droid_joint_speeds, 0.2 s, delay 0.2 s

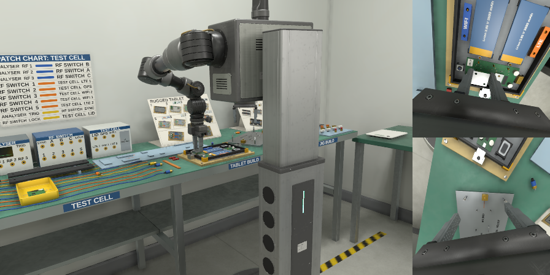R joints 98 34 -119 107 -65 -1 -152, 492 -258 142, 0 0 -100, 72 69 0, 100. L joints 82 8 -114 99 -67 -12 -86, 436 73 47, 0 0 -100, -100 -6 0, 35. Torso joints 811. Base. Camera -914 798 434, 85 -49 -21, -50 -86 -4

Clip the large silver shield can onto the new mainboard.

[0.00, 0.00, 0.00, 0.00, 0.00, 0.00, 0.00, 0.09, -0.03, 0.00, -0.02, -0.03, 0.02, -0.02, -0.03, 1.00, 0.000, 0.000, 0.000, 0.00]
